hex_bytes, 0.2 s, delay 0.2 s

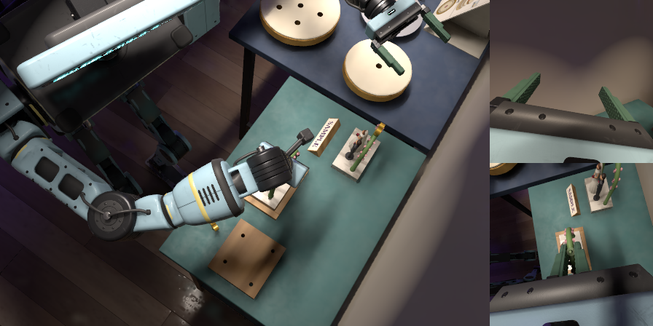R 137 984 402, 29 85 43, 83 0 -55, 13. L 409 812 586, 57 4 -82, -80 24 -54, 110. Base. Camera 1181, 3 93 37, 100 -4 0

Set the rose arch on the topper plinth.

7F0800818800800800FEE800800800800800800000800800800
